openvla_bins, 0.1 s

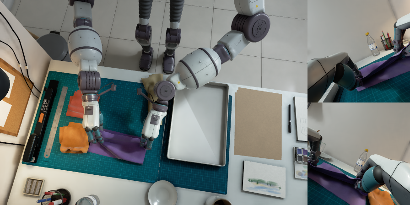R -235 156 986, 11 81 58, -7 59 -80, 0, tips 23 48 154, 30 65 156, 6 60 154. L -41 177 1000, -24 70 67, 10 -67 74, 0, tips 20 -48 154, 30 -63 155, 6 -62 154. Base. Camera 1038, 1 -29 -96

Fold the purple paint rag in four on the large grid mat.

128 127 129 127 129 130 0 128 128 128 128 128 128 128 128 128 127 127 127 126 128 129 0 128 128 128 128 128 128 128 128 128 128 128 128
